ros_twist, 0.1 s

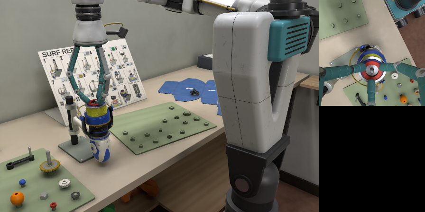R 401 154 206, 0 0 -100, -49 87 0, 28, tips 0 -19 199, 17 12 199, -19 10 200. Camera -204 550 486, 63 -67 -39, -73 -69 1

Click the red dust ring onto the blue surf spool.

twist: {linear: {x: 0.000, y: 0.000, z: 0.000}, angular: {x: 0.00, y: 0.00, z: 0.00}}
gripper: {position: 0.013}
thumb: {thumb_x: 0.000, thumb_y: -0.010, thumb_z: 0.000}
index: {index_x: 0.010, index_y: 0.005, index_z: 0.000}
middle: {middle_x: -0.010, middle_y: 0.005, middle_z: 0.000}
